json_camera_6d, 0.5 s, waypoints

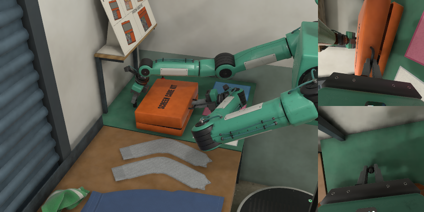R -126 -33 1777, -31 72 62, 31 -53 79, 19. L 173 -7 1658, -88 14 46, 35 83 42, 8. Base. Camera 999, -3 -83 -55
{"right": {"position": [-0.126, -0.033, 1.777], "rotation": [-0.898, -0.435, 0.059, 0.311, -0.535, 0.786], "gripper": 0.019}, "left": {"position": [0.173, -0.007, 1.658], "rotation": [0.330, -0.533, 0.779, 0.353, 0.835, 0.422], "gripper": 0.008}, "base": [0.000, 0.000, 0.000]}

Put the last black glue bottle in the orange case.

{"right": {"position": [-0.112, -0.080, 1.763], "rotation": [-0.898, -0.436, 0.059, 0.311, -0.536, 0.785], "gripper": 0.015}, "left": {"position": [0.172, -0.007, 1.658], "rotation": [0.331, -0.529, 0.782, 0.351, 0.838, 0.418], "gripper": 0.005}, "base": [0.000, 0.000, 0.000]}
